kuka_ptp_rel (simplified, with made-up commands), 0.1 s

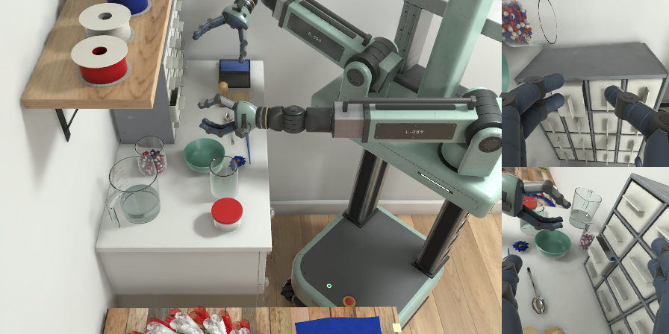R joints 85 102 13 73 -105 -16, 308 -524 241, 90 29 -32, 40 -84 37, 126, tips 0 -75 146, 12 74 147, -12 74 147. L joints -51 85 56 74 -7 97, 482 -401 164, 54 -83 -12, -5 -17 98, 40, tips 0 28 146, 12 -29 147, -12 -29 147. Torso joints 673. Camera 1140 398 1083, -49 -46 -74, -70 72 1

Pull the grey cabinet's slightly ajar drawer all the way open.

L: PTP_REL {A1 -2.85, A2 -1.07, A3 10.9, A4 -0.32, A5 4.47, A6 2.79}
L: GRIP(32.0)
L: SET_index({index_x 0.0, index_y 1.3, index_z 0.0})
L: SET_middle({middle_x 0.0, middle_y 1.3, middle_z 0.0})
